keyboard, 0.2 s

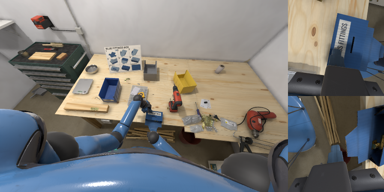R 74 870 191, 5 95 32, 13 -33 94, 0. L 62 818 375, 48 88 -5, -11 1 -99, 0. Base. Camera 1685, 0 83 56, 100 0 0

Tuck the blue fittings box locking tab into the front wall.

R> d1 f12 w13 i6 l1 L> z3
